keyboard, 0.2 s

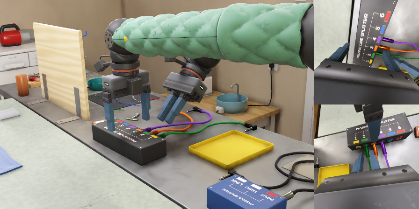R 10 354 973, -55 71 -45, -63 0 77, 20. L -84 344 934, 0 100 0, 77 0 64, 96. Camera 1286, -1 31 95, 100 4 0

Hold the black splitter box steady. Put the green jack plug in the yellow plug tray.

-
